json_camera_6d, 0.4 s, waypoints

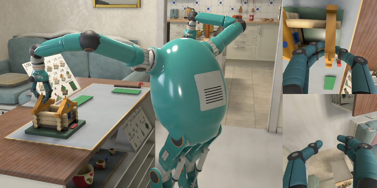R 325 -319 2268, -6 82 57, -90 -29 32, 34, tips 0 -26 145, 12 25 147, -12 25 147. L -493 20 1615, 1 95 31, -95 -8 29, 17, tips 0 17 146, 12 -17 147, -12 -17 147. Base. Camera 669, -1 -95 -30
{"right": {"position": [0.325, -0.319, 2.268], "rotation": [-0.428, 0.492, -0.758, -0.901, -0.290, 0.321], "gripper": 0.034, "thumb": [0.000, -0.026, 0.145], "index": [0.012, 0.025, 0.147], "middle": [-0.012, 0.025, 0.147]}, "left": {"position": [-0.493, 0.020, 1.615], "rotation": [-0.298, 0.295, -0.908, -0.954, -0.084, 0.286], "gripper": 0.017, "thumb": [0.000, 0.017, 0.146], "index": [0.012, -0.017, 0.147], "middle": [-0.012, -0.017, 0.147]}, "base": [0.000, 0.000, 0.000]}

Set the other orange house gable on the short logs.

{"right": {"position": [0.325, -0.319, 2.268], "rotation": [-0.429, 0.492, -0.758, -0.901, -0.290, 0.321], "gripper": 0.034, "thumb": [0.000, -0.026, 0.146], "index": [0.012, 0.025, 0.147], "middle": [-0.012, 0.025, 0.147]}, "left": {"position": [-0.493, 0.024, 1.616], "rotation": [-0.298, 0.295, -0.908, -0.955, -0.084, 0.286], "gripper": 0.002, "thumb": [0.000, 0.006, 0.142], "index": [0.012, -0.009, 0.144], "middle": [-0.012, -0.007, 0.144]}, "base": [0.000, 0.000, 0.000]}
